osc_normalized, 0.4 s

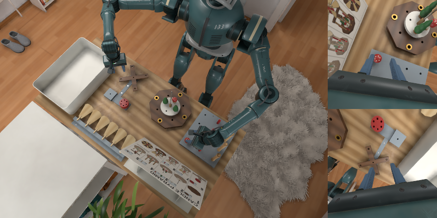R 445 -343 1009, -1 0 -100, 59 -81 -1, 46. L 579 164 916, -2 -50 -86, -100 1 1, 44. Base. Camera 889 176 2078, -31 -17 -94, -47 89 -1

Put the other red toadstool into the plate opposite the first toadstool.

[0.000, 0.000, 0.000, 0.000, 0.000, 0.000, 0.17, 0.083, 0.075, -0.033, 0.000, -0.002, -0.161, 0.19, 0.000, 0.000, 0.000]
